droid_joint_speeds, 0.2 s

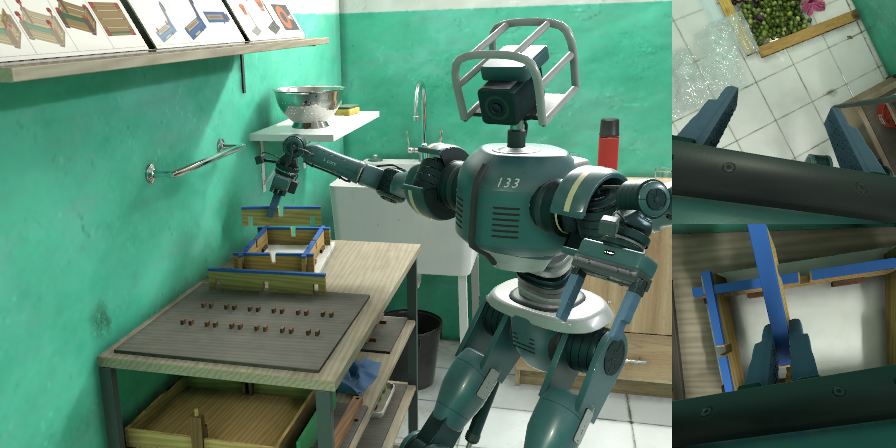R joints 122 119 -91 81 -111 92 -2, 185 -763 158, 28 -25 -93, -65 -76 1, 11. L joints 66 117 -52 135 -83 63 24, 339 415 228, 55 -1 -83, -2 -100 1, 84. Torso joints 315. Base. Camera 1273 1058 681, -57 -78 -26, -80 59 -3

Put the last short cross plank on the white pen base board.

[0.04, 0.06, -0.17, -0.28, -0.11, -0.27, 0.02, 1.00, 0.00, 0.00, -0.01, 0.00, 0.00, -0.01, 0.00, 0.23, 0.001, 0.000, 0.000, 0.00]
